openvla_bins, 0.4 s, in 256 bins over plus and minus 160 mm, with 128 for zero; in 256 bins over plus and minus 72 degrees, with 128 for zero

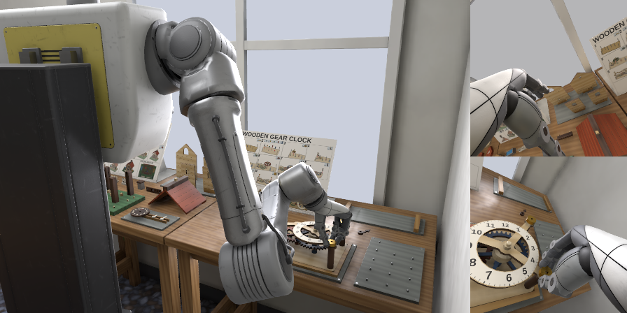R 263 230 995, 7 95 31, 92 -19 35, 14, tips 16 35 134, 28 63 135, 12 67 136, -11 45 62. L -280 -168 1397, 2 96 29, -33 28 -90, 104, tips 9 10 133, 25 -112 135, 6 -113 135, -11 -113 131. Base. Camera 607, -2 -96 -29

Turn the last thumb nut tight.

128 128 128 128 129 129 0 128 128 128 128 128 128 128 128 128 128 128 128 128 128 128 128 128 128 255 128 128 128 128 128 128 128 128 128 128 128 128 128 128 128
